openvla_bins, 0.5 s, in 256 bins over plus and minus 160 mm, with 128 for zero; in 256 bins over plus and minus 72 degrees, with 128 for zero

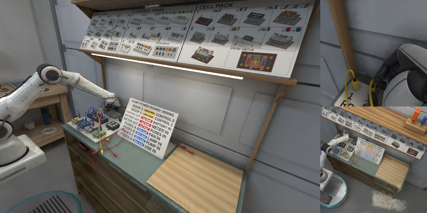R -504 21 1389, -57 61 56, 44 -35 83, 1, tips 24 49 154, 26 78 157, 9 64 89, -15 62 79, -31 60 72. Base. Camera 662, 6 -91 -40

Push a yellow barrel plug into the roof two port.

127 106 120 128 128 128 15 128 124 128 128 132 128 128 128 130 127 128 129 128 128 129 128 128 128
